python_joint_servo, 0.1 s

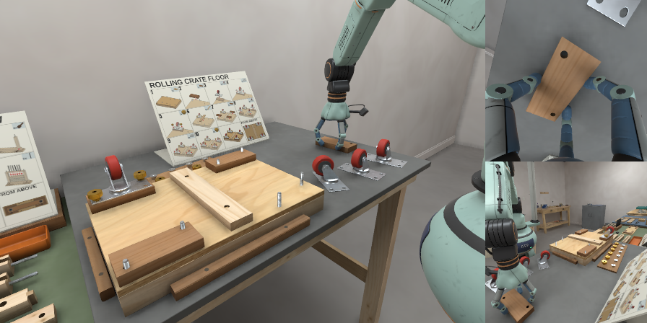R joints 27 48 83 5 42 -124, 497 -272 23, 0 0 -100, -5 100 0, 67, tips 0 -50 147, 32 19 146, -31 19 146. Torso joints 277. Base. Camera -70 522 352, 76 -53 -39, -59 -81 -5
arm.servo_j([0.478, 0.843, 1.442, 0.086, 0.741, -2.159])
arm.gripper.move(0.067)
arm.move_thumb(0.000, -0.050, 0.147)
arm.move_index(0.032, 0.019, 0.146)
arm.move_middle(-0.031, 0.019, 0.146)
torso.move(0.277)
base.move(0.000, 0.000, 0.000)

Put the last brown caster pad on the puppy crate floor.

arm.servo_j([0.473, 0.777, 1.496, 0.089, 0.744, -2.121])
arm.gripper.move(0.052)
arm.move_thumb(0.000, -0.039, 0.146)
arm.move_index(0.028, 0.012, 0.145)
arm.move_middle(-0.027, 0.012, 0.145)
